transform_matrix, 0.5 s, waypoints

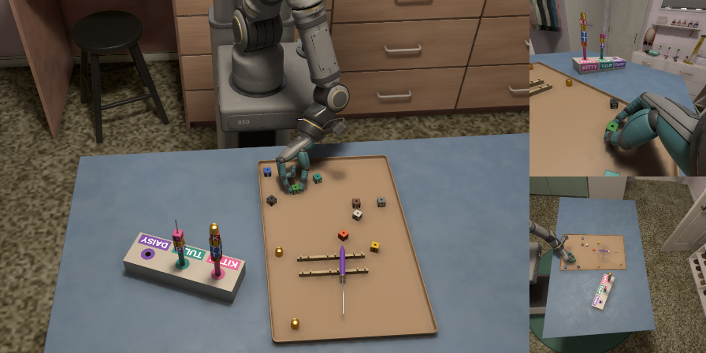R 420 57 857, 57 7 -82, 13 -99 0, 5, tips 13 26 104, 13 51 105, 5 37 57. Base. Camera 1356 -87 1852, -70 6 -71, 8 100 0
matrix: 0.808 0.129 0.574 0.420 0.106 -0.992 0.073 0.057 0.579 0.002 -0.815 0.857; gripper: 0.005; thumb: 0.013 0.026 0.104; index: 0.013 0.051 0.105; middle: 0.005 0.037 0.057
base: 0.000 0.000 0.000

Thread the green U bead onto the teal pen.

matrix: 0.814 0.051 0.579 0.456 0.043 -0.999 0.027 0.014 0.579 0.003 -0.815 0.923; gripper: 0.000; thumb: 0.013 0.032 0.103; index: 0.013 0.045 0.104; middle: 0.005 0.037 0.055
